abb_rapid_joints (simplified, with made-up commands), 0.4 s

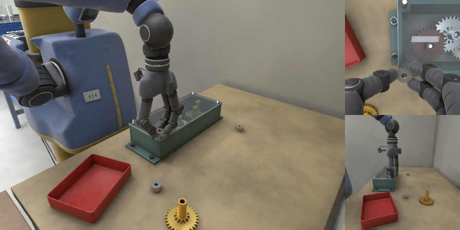R joints 141 31 -113 120 -73 39 90, 594 -104 925, 1 -1 -100, 6 100 -1, 17, tips 0 -20 176, 15 20 178, -15 19 177. Torso joints 353. Base. Camera 1000 -501 1283, -58 65 -48, 74 67 0
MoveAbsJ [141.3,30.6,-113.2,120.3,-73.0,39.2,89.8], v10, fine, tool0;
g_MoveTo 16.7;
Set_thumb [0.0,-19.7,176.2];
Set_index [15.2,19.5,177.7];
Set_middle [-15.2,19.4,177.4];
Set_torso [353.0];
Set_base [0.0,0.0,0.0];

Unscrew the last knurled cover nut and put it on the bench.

MoveAbsJ [143.4,29.8,-116.2,120.2,-69.9,40.0,44.5], v30, fine, tool0;
g_MoveTo 1.7;
Set_thumb [0.0,-8.8,172.3];
Set_index [15.2,12.3,175.4];
Set_middle [-15.2,12.5,175.4];
Set_base [0.1,-0.1,0.0];
